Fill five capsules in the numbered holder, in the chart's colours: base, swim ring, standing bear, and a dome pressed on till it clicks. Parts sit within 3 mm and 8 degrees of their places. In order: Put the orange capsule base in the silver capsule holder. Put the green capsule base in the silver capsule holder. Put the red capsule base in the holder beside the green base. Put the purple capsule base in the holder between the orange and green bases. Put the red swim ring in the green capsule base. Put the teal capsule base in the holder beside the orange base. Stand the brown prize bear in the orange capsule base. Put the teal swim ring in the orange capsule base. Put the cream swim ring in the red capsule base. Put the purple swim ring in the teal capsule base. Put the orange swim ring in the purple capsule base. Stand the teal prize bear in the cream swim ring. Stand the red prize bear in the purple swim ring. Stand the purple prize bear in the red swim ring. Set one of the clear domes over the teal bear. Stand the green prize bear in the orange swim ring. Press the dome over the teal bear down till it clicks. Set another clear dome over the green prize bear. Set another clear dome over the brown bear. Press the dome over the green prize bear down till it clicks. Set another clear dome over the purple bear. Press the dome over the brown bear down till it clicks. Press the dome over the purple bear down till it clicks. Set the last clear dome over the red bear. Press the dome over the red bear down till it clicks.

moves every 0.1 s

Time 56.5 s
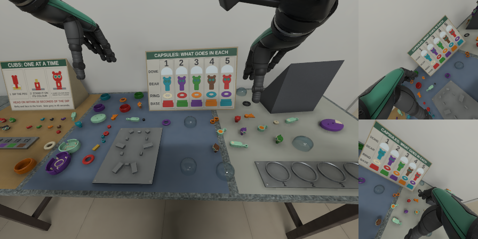C540 R541541329500600499521500598096t515488623i521606624m504606625r487607622l472604602e603523261 L447527340500600499479500402096t515512623i521394624m504394625r487393622l472396602e384528275 E513527

hold
R500496499 L500496499
R500488498501500500500e499489497 L500488498501500500500e504497503
R500478498e497480494 L500478497e506492505
R499470498e496471492 L499471497e507486504
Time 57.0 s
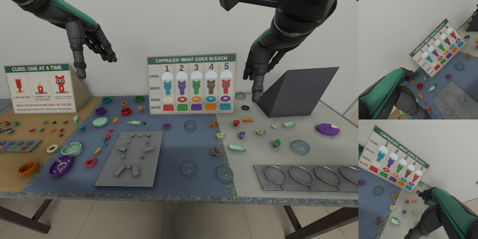C539 R542540331500600500522500598096t515488623i521606624m504606625r487607622l472604602e603524262 L447526341501600500478501402096t515512623i521394624m504394625r487393622l472396602e386532279 E513527

R499471498e495471493 L499471498e508483505
R500478499e496476494 L500478500e507485503
R501480501e497477494 L500480502e506485502
R500482502e497479494 L501483502e505486500
R500482501e497478494 L500482500e506486501
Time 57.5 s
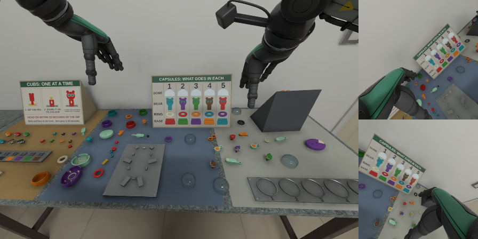C536 R544542337500600500522500598096t515488623i521606624m504606625r487607622l472604602e603525265 L449529348501600500478500402096t515512623i521394624m504394625r487393622l472396602e391538287 E513527

R500483500e497478494 L500482500e506487501
R500488500e498481495 L500487501e506490501
R500496501499500500500e499490497 L501496502499500500500e505497501
Le505501502
hold
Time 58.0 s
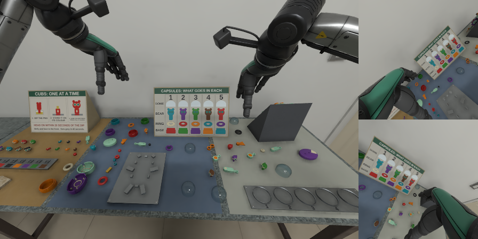C534 R544547341500600499522501598096t515488623i521606624m504606625r487607622l472604602e603526267 L450533352501600499478500402096t515512623i521394624m504394625r487393622l472396602e394543291 E513527

hold
hold
E498501
E481510
E452526
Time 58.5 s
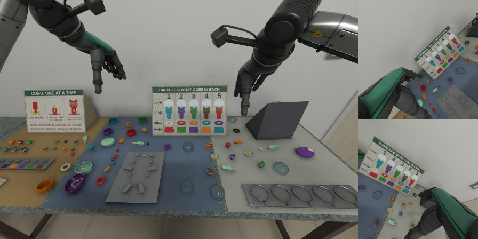C535 R541547343500600499519501598096t515488623i521606624m504606625r487607622l472604602e601526270 L446533351501600499481500402096t515512623i521394624m504394625r487393622l472396602e393543288 E512528

E422544
E404554
E409551
E434537
hold
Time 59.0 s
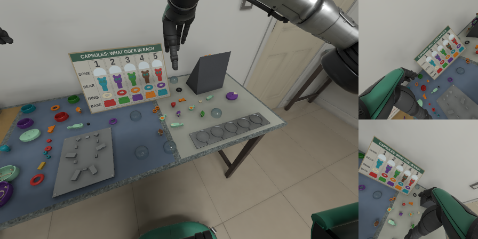C548 R492542352501600500478501598096t515488623i521606624m504606625r487607622l472604602e576521309 L402528322501600500522500402096t515512623i521394624m504394625r487393622l472396602e378538243 E488541

hold
R500500500
hold
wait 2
R511499502500501500500
R524499505500503500500
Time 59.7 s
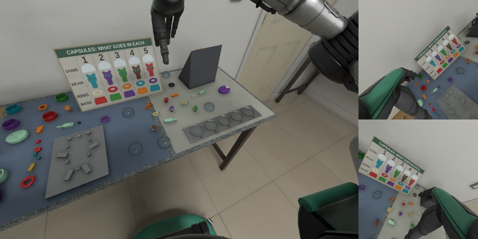C549 R489542352501600500475500597096t515488623i521606624m504606625r487607622l472604602e575521312 L399528319501600500525500403096t515512623i521394624m504394625r487393622l472396602e377538240 E486542

R540499509500505500500
R551499511500506500500
R557499512500506500500
R559499512500507500500
R559499512500507500500
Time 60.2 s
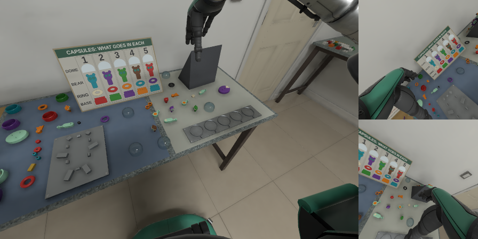C549 R514542358500600500485500599096t515488623i521606624m504606625r487607622l472604602e592524304 L399528319501600500525500403096t515512623i521394624m504394625r487393622l472396602e377538240 E486542

R559499513500507500500
R558499513500507500500
R559499513500507500500 L500500500
R559499513500507500500
R559499513500507500500
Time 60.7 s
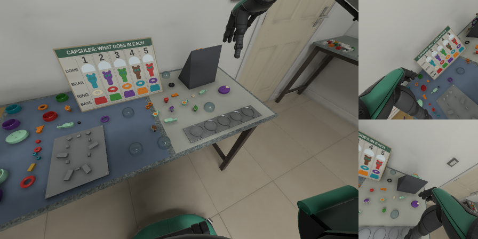C549 R544542365500600500498500600096t515488623i521606624m504606625r487607622l472604602e607527292 L399528319501600500525500403096t515512623i521394624m504394625r487393622l472396602e377538240 E486542

R558499513500507500500
R559499513500507499500
R559499512500507499500
R559499512501507500500
R558499513501507500500
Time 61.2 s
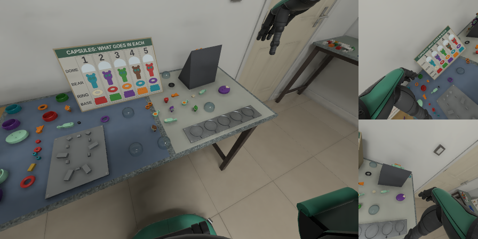C549 R574541372499600500510500600096t515488623i521606624m504606625r487607622l472604602e615528283 L399528319501600500525500403096t515512623i521394624m504394625r487393622l472396602e377538240 E486542

R558499513500507500500
R558500513500507500500
R558500513500507499500
R558499512501507499500
R555499511501507500500
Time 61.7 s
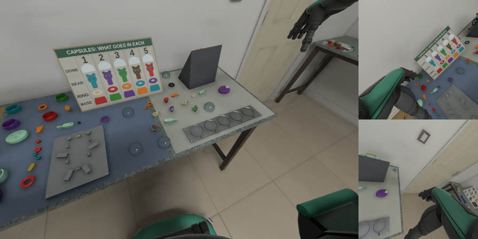C549 R603541378499600500522500598096t515488623i521606624m504606625r487607622l472604602e617529280 L399528319501600500525500403096t515512623i521394624m504394625r487393622l472396602e377538239 E486542

R545499509500506500500
R531499507500504499500
R516499504
hold
hold
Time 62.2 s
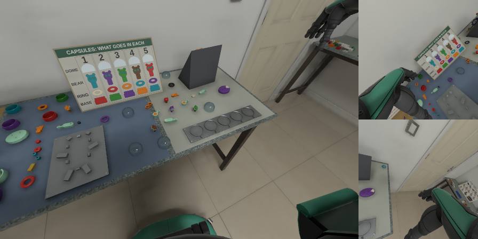C549 R618541382500600500528500596096t515488623i521606624m504606625r487607622l472604602e616528281 L399528319501600500525500403096t515512623i521394624m504394625r487393622l472396602e377538239 E486542

hold
hold
Lr500502500
Li501500500m501500500r500520501l501508504
Li502500500r501552487l503537506
Lm502500500r502563458l507561486
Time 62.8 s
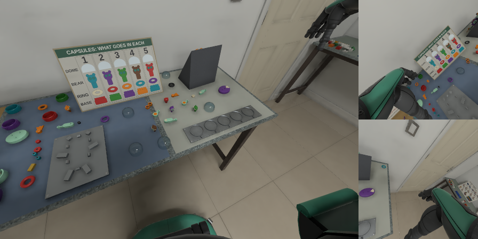C549 R618541382500600500528500596096t515488623i521606624m504606625r487607622l472604602e616528281 L399528319501600500525500403096t515512623i522395624m505394625r488416622l473407607e377538240 E486542

Li502500500r502544447l506556457
Lr502516459l505528452
Lr501502485l501504471
Lr500500498l500499493
Lr500500498l501500498
Rr500499500 Lr500499497l500500498
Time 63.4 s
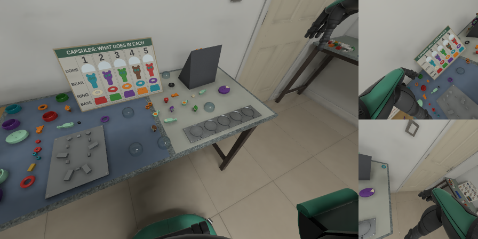C549 R618541382500600500528500596096t515488623i521606624m504606625r487607622l472604602e616528281 L399528319501600500525500403096t515512623i524395624m506394625r490460569l479461562e377538240 E486542

Ri501500500m501500500r500480501l501492504 Ll500500498
Ri502500500m502500500r501448487l503463506 Lr500500498
Rr502437457l507439486
Ri502500500r502456447l507444457
Rr502484459l505472452
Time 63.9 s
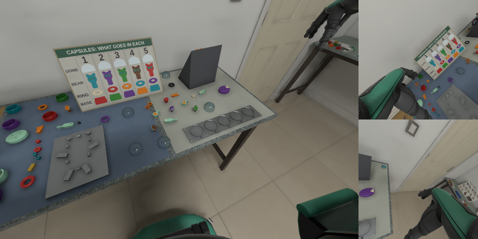C549 R618541382500600500528500596096t515488623i523605624m506606625r489541585l478543591e616528281 L399528319501600500525500403096t515512623i524395624m506394625r490460566l479461560e377538240 E486542

Rr501498486l501496470
Rr500500498l500501493
R499500500t500502501i500494501m500497500r500500497l500500498
R491502500500503500500t500508501i500489501m500492500
R479504500500506500500t500511501i500486501m500488500
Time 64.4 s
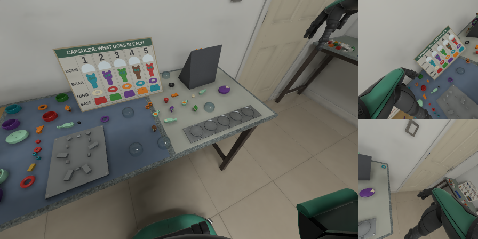C549 R616541382500600500529500596096t515490624i524599625m506603625r490540567l479539561e616529281 L399528319501600500525500403096t515512623i524395624m506394625r490460566l479461560e377538240 E486542

R464507500500509500500t500512501i500488500m500488500e500498502
R453509500500512500500t500511500i500496500m500488500
R446511500500514500500t500505500i500497500m500495500
R444512500500514501500t500505500m501496500
R444512499500514501500t500504500i500497500r500500499l500501499
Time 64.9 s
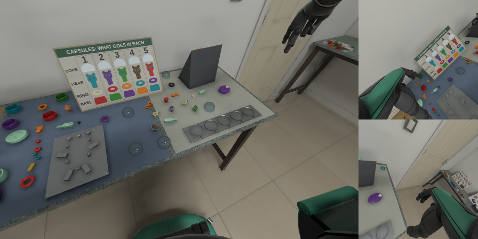C549 R593546381500600501548500588070t515504624i524588626m506589625r490540566l479539560e613528285 L399528319501600500525500403096t515512623i524395624m506394625r490460566l479461560e377538240 E486542

R445512499500515500500t500502500i500499500m500498500
R444512500499515500500t500504500i500499500m500498500
R444512500499514500500t500499500m500499500
R444511500499514501500t500499500r500500501
R444511499500514500500
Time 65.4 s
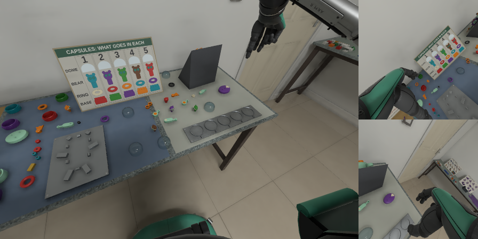C549 R565552381500600500569500573065t515507624i524587626m507587625r490540566l478540559e600529299 L399528319501600500525500403096t515512623i524395624m506394625r490460566l479461560e377538240 E486542

R445511499500515500500
R447511499500514500500e460494524
R458509500500511501500e468491517
R471505500500507500500e477489510
R486503499500504500500
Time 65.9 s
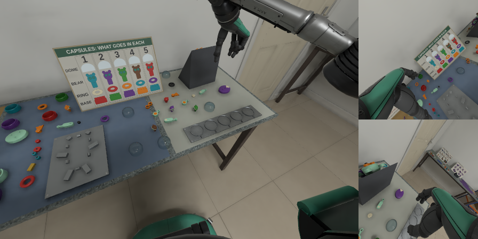C549 R543557381500600501582500557066t515506624i524587626m507587625r490540566l478540559e583526309 L399528319501600500525500403096t515512623i524395624m506394625r490460566l479461560e378538240 E486542

R495500500
hold
R501500500
B500501501
B503505509
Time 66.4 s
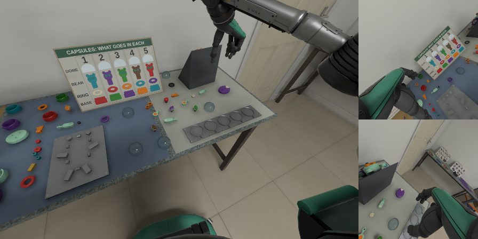C549 R541558381500600501583500556066t515506624i524587626m507587625r490540566l478540559e582526310 L399528319501600500525500403096t515512623i524395624m506394625r490460566l479461560e377538239 E486542

B508514525
L497500500500500500500 B514525543
B518534557
B521540566
B521542571
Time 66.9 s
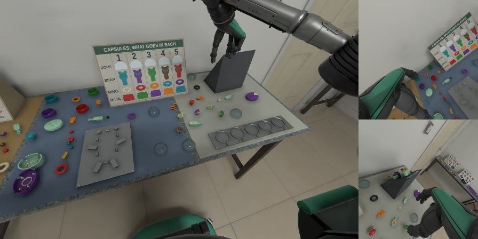C549 R541558381500600500583500556066t515506624i524587626m507587625r490540566l478540559e582526309 L399528319501600500525500403096t515512623i524395624m506394625r490460566l479461560e377538239 E486542

B520541569
B518536562
B515528549
B510518533
B505508516
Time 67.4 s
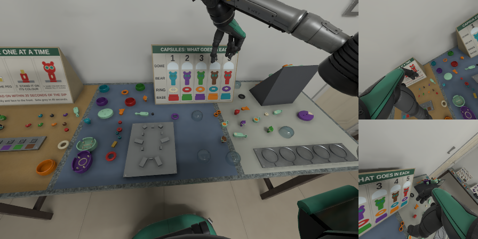C549 R541558381501600500583499556066t515506624i524587626m507587625r490540566l478540559e583526310 L399529319501600500525500403096t515512623i524395624m506394625r490460566l479461560e379538239 E486542

R505500499500500501500 B505505512
B512509522
R501500500 B521518540
B528525555
B532530565
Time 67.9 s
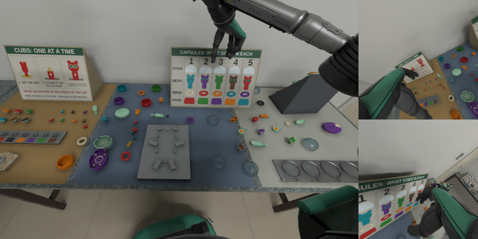C549 R540558381499600501583501556066t515506624i524587626m507587625r490540566l478540559e581526310 L399527319500600500525500403096t515512623i524395624m506394625r490460566l479461560e376538240 E486542

B535532569
B534531567
B530527560
B524522550
B517515535
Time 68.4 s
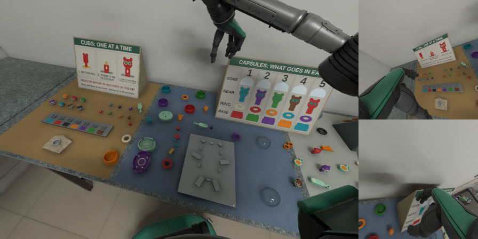C549 R541558381500600500583500556066t515506624i524587626m507587625r490540566l478540559e582526309 L399528319501600500525499403096t515512623i524395624m506394625r490460566l479461560e378538239 E486542

B508508518
hold
hold
hold
hold
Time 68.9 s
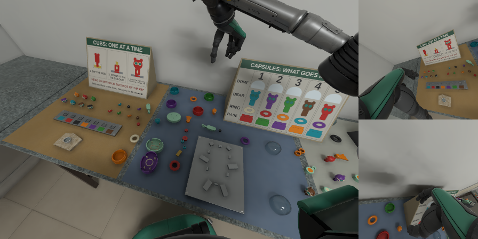C549 R541558381500600501583500556066t515506624i524587626m507587625r490540566l478540559e581526310 L399528319501600500525500403096t515512623i524395624m506394625r490460566l479461560e377538240 E486542

hold
hold
hold
hold
hold
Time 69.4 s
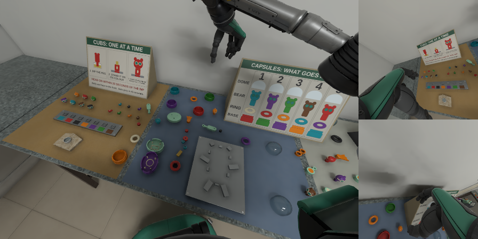C549 R541558381500600500583500556066t515506624i524587626m507587625r490540566l478540559e582526310 L399528319501600500525500403096t515512623i524395624m506394625r490460566l479461560e377538240 E486542

hold
R500508503 L505508499500498500500t500496501i500507501m500504500e498499494
R501517507 L511518498500495500500t500490501i500513501m500510500e496499488
R503530512 L519531496500491500500t500489501i500514501m500512500e496503486
R503540515 L526540495500488500500t500488500i500511500m500512500
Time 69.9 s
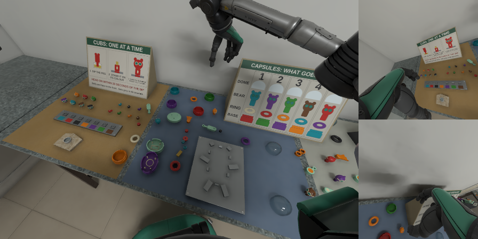C549 R541564383500600500583500556066t515506624i524587626m507587625r490540566l478540559e581528310 L403535318501600500531500405084t515504624i524407626m506402625r490460566l479461560e376538236 E486542

R504547518 L529546494500486500500t500495500i500504500m500510500
R503549519 L530548494500486500500t500494500i500503500m500505500
R504549519 L530548494500486500500i500501500m500501500
R503548519 L531548494500486500500t500492500i500503500m500501500r500499498l500499498
R504547519 L531548494499486500500t500498500i500500499r500499500l500500499
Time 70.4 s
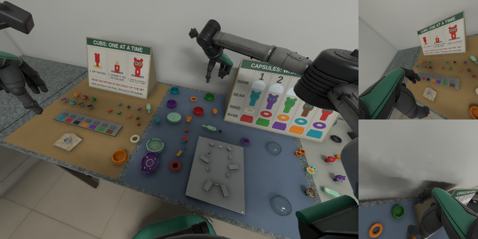C549 R543589393500600500583500556066t515506624i524587626m507587625r490540566l478540559e576537312 L418559315500600501553500415068t515494624i524413626m506411625r490460566l479461560e377546237 E486542

R503544518 L530548494499486500500t500495500i500502500m500504500r500500499l500500499
R503536514 L530548494500485500500t500502500i500499500m500501500r500500501l500500501e511516518
R502525509 L531548494500485500500e510508520
R501512504 L531548494500486500500e511502523
R500504501500499500500 L530548493500486500500t500501500e513502525
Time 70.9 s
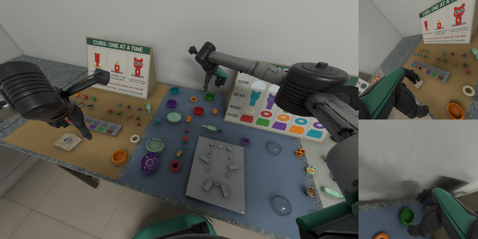C549 R544605399500600500583500556066t515506624i524587626m507587625r490540566l478540559e570544313 L434584312500600500573500431066t515494624i524413625m506413625r490459566l478461559e383553246 E486542

L529547494500486500500e516501528
R500499500500500500500 L528544494500487500500e518501529
R500499500 L523536495500489500500e517500524
L517525496500492500500e513499518
L508513498e507499509
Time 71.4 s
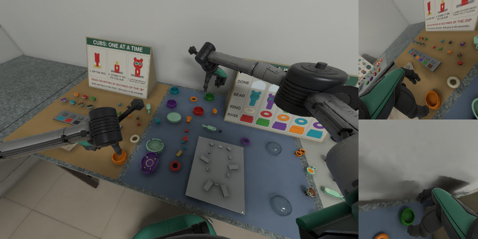C549 R544605399500600500583500556066t515506624i524587626m507587625r490540566l478540559e570544313 L446604309499600500585501448066t515494624i524413625m506413625r490459566l478461560e391553259 E486542

hold
L500500500
hold
R500501500 L501501500
R500508499 L502508499e501497502
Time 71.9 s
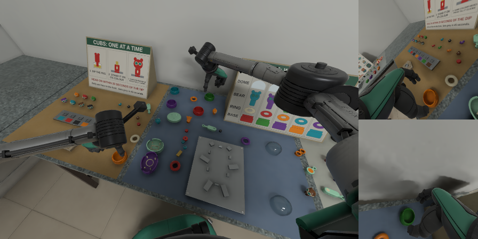C549 R544605399500600500583500556066t515506624i524587626m507587625r490540566l478540559e570544313 L447605309500600500586500449066t515494624i524413625m506413625r490459566l478461560e392553260 E486542

R500517499 L503516499e502496504
R500524499 L503523499e503501503
R501528499 L503526499e504507502
R501525499 L502524499
R500519499 L501519499
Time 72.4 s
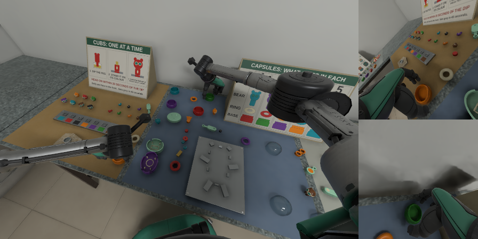C549 R544617398500600500583500556066t515506624i524587626m507587625r490540566l478540559e567548313 L448617308499600500586500449066t515494624i524413625m506413625r490459566l478461560e393554261 E486542

R500509500 L500510500
R500503500
hold
L500500499
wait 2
Rt500505500i500496500m500495500 Lt500495500i500505500m500505500
hold
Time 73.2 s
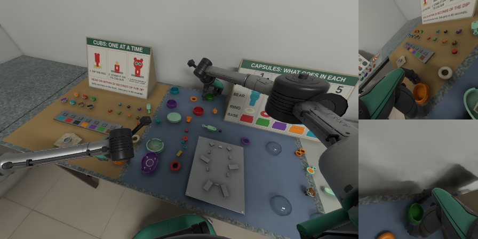C549 R544619398500600500583500556064t515507624i524586626m507586625r490540566l478540559e566550313 L448619308500600500586500448065t515493624i524413625m506413625r490459566l478461560e394556261 E486542

Ri500496500m500495500 Lt500495500i500505500m500505500
Rt500504500i500496500m500495500 Lt500495500i500505500m500505500
Rt500504500i500495500m500495500 Li500505500m500505500
Rt500504500i500495500m500495500 Lt500496500i500505500m500505500
Rt500504500i500495500m500495500 Lt500496500i500505500m500505500
